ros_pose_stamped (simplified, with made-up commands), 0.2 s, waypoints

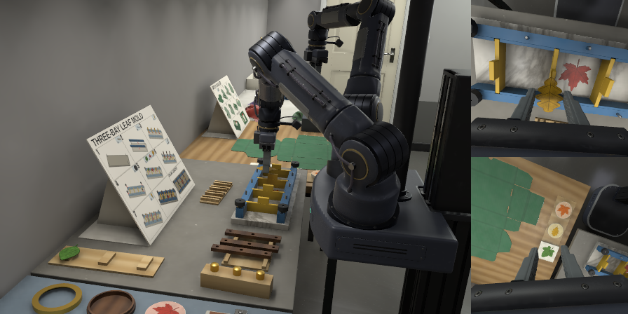R 203 -643 312, 0 0 -100, -42 91 0, 36. L 327 -235 88, 0 0 -100, -4 100 0, 45. Base. Camera 187 1147 570, 16 -94 -31, -98 -18 3
right_pose: {position: {x: 0.2033, y: -0.6427, z: 0.3124}, orientation: {x: 0.215, y: -0.977, z: 0.000, w: 0.001}}
right_gripper: {position: 0.0360}
left_pose: {position: {x: 0.3268, y: -0.2353, z: 0.0884}, orientation: {x: -0.022, y: 1.000, z: 0.002, w: 0.000}}
left_gripper: {position: 0.0454}
base: {forward: 0.0000, left: 0.0000, turn_left: 0.000}

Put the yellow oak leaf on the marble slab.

right_pose: {position: {x: 0.2031, y: -0.6425, z: 0.3126}, orientation: {x: 0.215, y: -0.977, z: 0.000, w: 0.001}}
left_pose: {position: {x: 0.3129, y: -0.2738, z: 0.0836}, orientation: {x: 0.008, y: 1.000, z: 0.002, w: 0.000}}
left_gripper: {position: 0.0450}
base: {forward: 0.0000, left: -0.0002, turn_left: 0.000}
